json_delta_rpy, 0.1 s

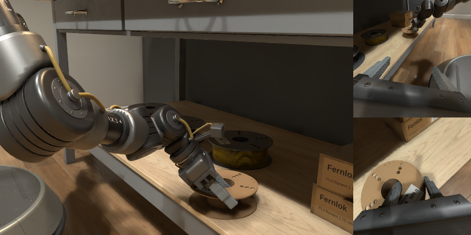R 545 -394 46, 58 -35 -74, -51 -86 0, 60. L 338 91 137, 40 -83 -38, -91 -33 -25, 110. Camera 60 -935 404, 53 81 -25, 84 -54 0

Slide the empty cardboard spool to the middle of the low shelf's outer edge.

{"right": {"position": {"x": -0.3, "y": -0.2, "z": 0.5}, "grip": 0.74}}
